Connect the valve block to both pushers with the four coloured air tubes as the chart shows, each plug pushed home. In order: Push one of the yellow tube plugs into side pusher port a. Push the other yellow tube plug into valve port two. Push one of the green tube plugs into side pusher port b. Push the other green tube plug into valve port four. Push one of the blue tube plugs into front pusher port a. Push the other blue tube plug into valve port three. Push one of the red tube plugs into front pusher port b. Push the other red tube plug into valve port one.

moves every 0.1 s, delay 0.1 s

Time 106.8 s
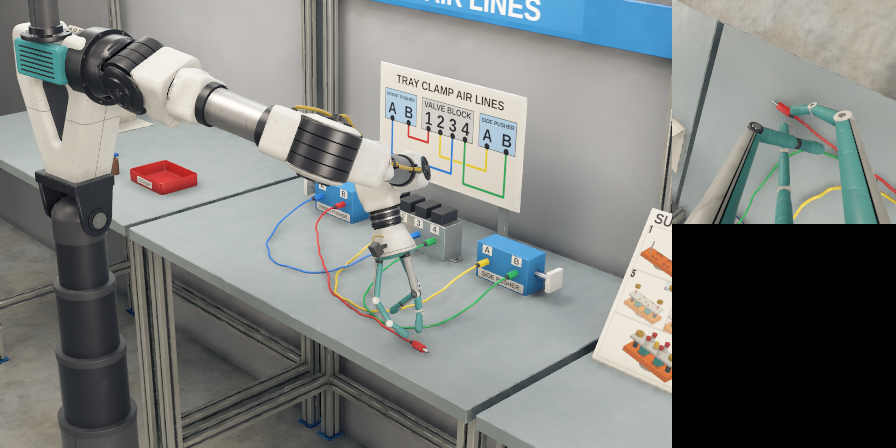C522 R537730696525591466445542572046t500553654i515509700m484509699e494622646

R498513501
R498511500
hold
R499503500
Ri500502501m500500502
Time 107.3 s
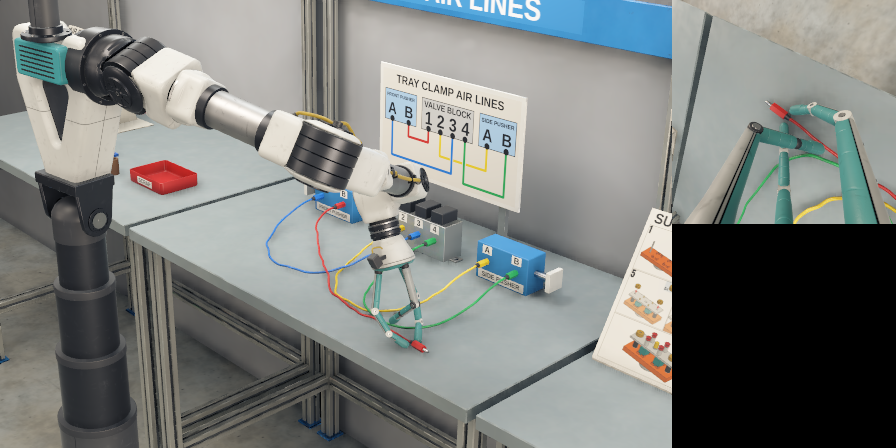C522 R537734697526591467446542573045t500553654i515508699m485508699e494624647

Ri500503501
Ri500505502m500502503
Ri500507502m499504503
Ri488498500m511497500
Ri480493493m519492493
Ri484493493m517493493
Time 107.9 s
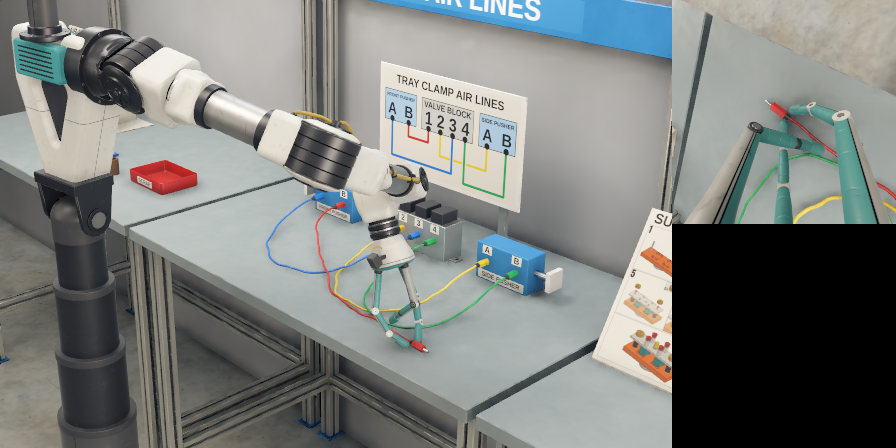C522 R537735697526591467446542573037t500553654i509506699m491505700e494625647

Ri491499496m511499495
hold
Rm510502497
Rm510501497
hold
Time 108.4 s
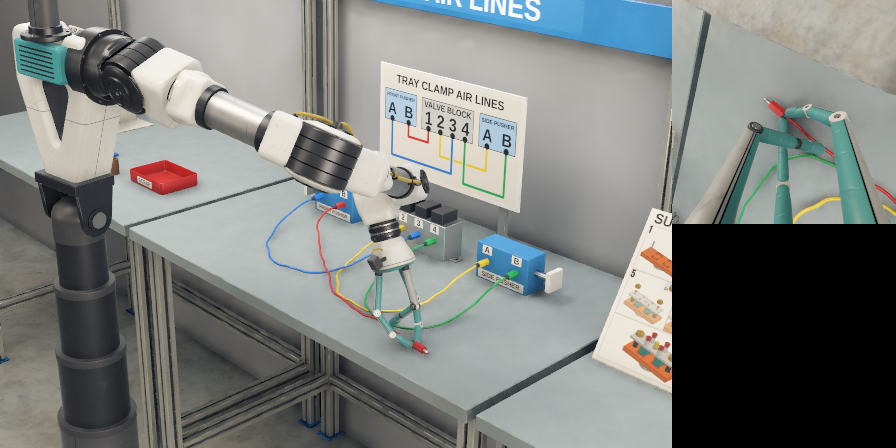C522 R537735697526591467445542572034t500553654i509504698m492502698e494625647

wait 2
R498490503
R497482506
R495473516500496500500
R492468526499491500500
R488468540499484500500
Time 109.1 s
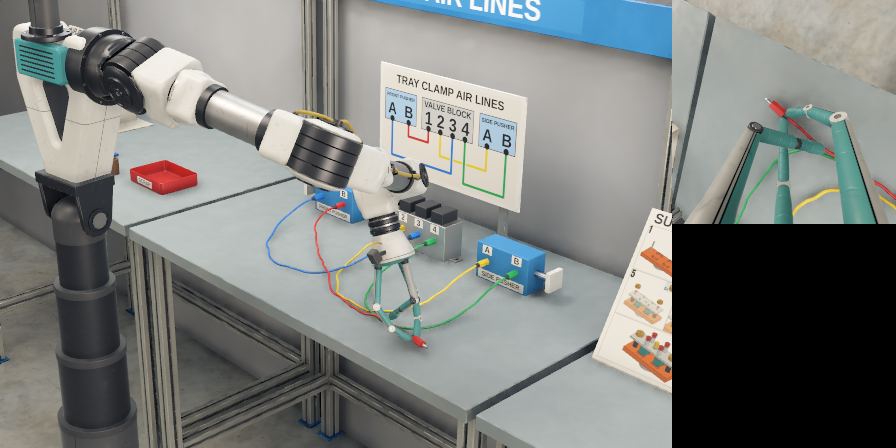C522 R537730699526591467444542572035t500553654i509505698m492503698e494623647

R486470551500479500500
R484474557500476500500
R484479559500475500500
R484483558500474500500
R485487557500474500500
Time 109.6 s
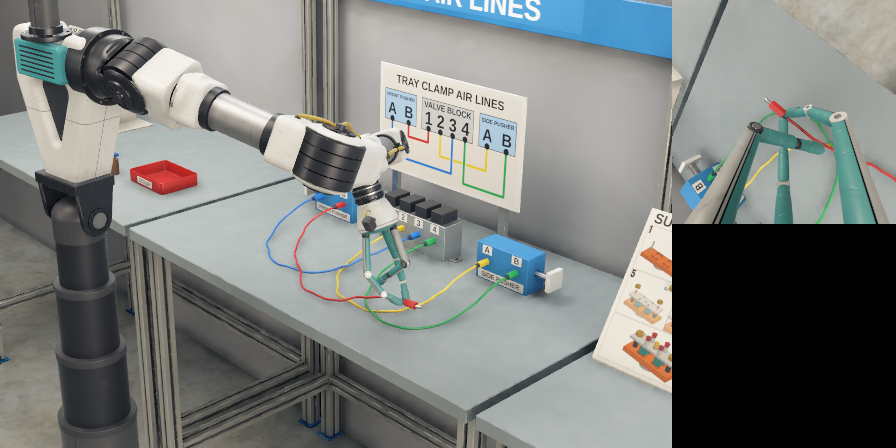C522 R532720720534591476426542553035t500553654i509505698m492503698e496630654

R486489556500474499500
R486491554500474499500
R486493553500474499500
R487494553500474499500
R487495552500474500500
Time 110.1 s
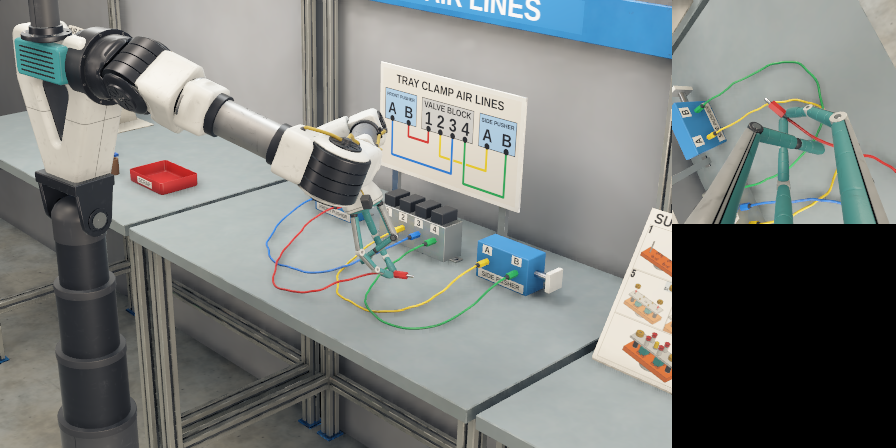C522 R528717742541591489413542524035t500553654i509505698m492503698e498638663

R488496552500474500500
R488497552501474500500
R489498552501474500500
R489498552501474499500
R489499553500474499500
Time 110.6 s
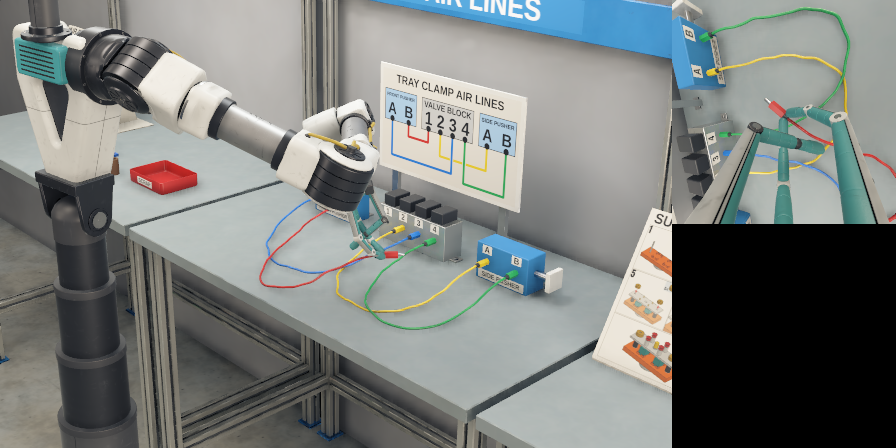C522 R524716763542591504410542493035t500553654i509505698m492503698e500643673

R489501554500473500500
R490501556500473500500
R491503557501474500500
R491504559501474500500
R491507562501474500500
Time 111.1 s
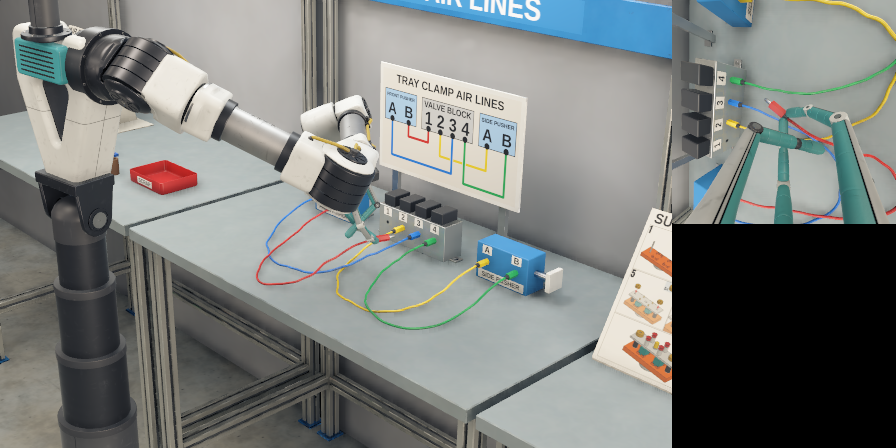C522 R521717786538591518418542461035t500553654i509505698m492503698e500648686

R493508564501474499500
R495511562500476499500
R498513557501480499500
R501515547501486500500
R503515536
